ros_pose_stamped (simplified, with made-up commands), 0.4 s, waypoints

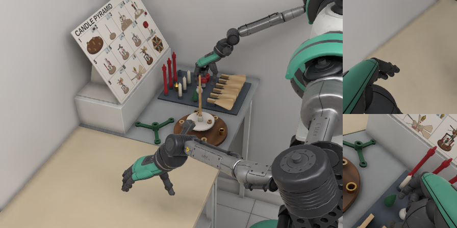R 466 -331 100, -3 18 -98, 98 22 1, 28, tips 15 17 124, 15 76 125, 7 44 74, -10 40 66, -21 39 60. L 406 359 227, -1 0 -100, -100 0 1, 96, tips 15 12 123, 21 -106 124, 4 -106 125, -13 -107 122, -28 -104 102. Base. Camera 45 1028 1075, 31 -72 -62, -93 -35 -6
right_pose: {position: {x: 0.4659, y: -0.3314, z: 0.1003}, orientation: {x: -0.621, y: -0.778, z: -0.063, w: 0.067}}
right_gripper: {position: 0.0276}
right_thumb: {thumb_x: 0.0153, thumb_y: 0.0175, thumb_z: 0.1239}
right_index: {index_x: 0.0148, index_y: 0.0764, index_z: 0.1253}
right_middle: {middle_x: 0.0066, middle_y: 0.0437, middle_z: 0.0742}
right_ring: {ring_x: -0.0102, ring_y: 0.0402, ring_z: 0.0658}
right_little: {little_x: -0.0215, little_y: 0.0393, little_z: 0.0596}
left_pose: {position: {x: 0.4057, y: 0.3586, z: 0.2268}, orientation: {x: 0.707, y: -0.707, z: -0.001, w: 0.003}}
left_gripper: {position: 0.0960}
left_thumb: {thumb_x: 0.0150, thumb_y: 0.0120, thumb_z: 0.1231}
left_index: {index_x: 0.0211, index_y: -0.1056, index_z: 0.1242}
left_middle: {middle_x: 0.0040, middle_y: -0.1062, middle_z: 0.1253}
left_ring: {ring_x: -0.0125, ring_y: -0.1069, ring_z: 0.1215}
left_little: {little_x: -0.0281, little_y: -0.1044, little_z: 0.1022}
base: {forward: 0.0000, left: 0.0000, turn_left: 0.000}

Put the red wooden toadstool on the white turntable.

right_pose: {position: {x: 0.4939, y: -0.4081, z: 0.0911}, orientation: {x: -0.469, y: -0.883, z: -0.009, w: 0.008}}
right_gripper: {position: 0.0273}
right_thumb: {thumb_x: 0.0154, thumb_y: 0.0174, thumb_z: 0.1239}
right_middle: {middle_x: 0.0066, middle_y: 0.0437, middle_z: 0.0743}
right_ring: {ring_x: -0.0102, ring_y: 0.0401, ring_z: 0.0658}
right_little: {little_x: -0.0213, little_y: 0.0393, little_z: 0.0599}
left_pose: {position: {x: 0.4057, y: 0.3583, z: 0.2264}, orientation: {x: 0.707, y: -0.707, z: -0.001, w: 0.004}}
